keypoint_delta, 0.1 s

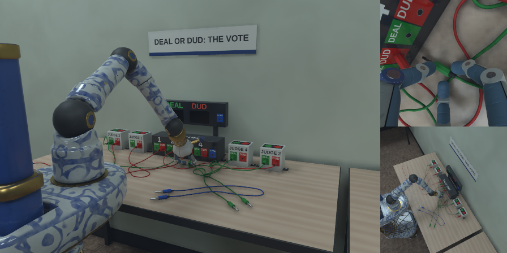R -16 467 1387, 22 78 59, -26 63 -73, 25, tips 0 -21 147, 18 10 147, -18 10 146. Base. Camera 489, 0 21 98, 100 2 0

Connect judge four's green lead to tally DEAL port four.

R501507504502497503500503497t500499500i500500500m499501501 B500500500
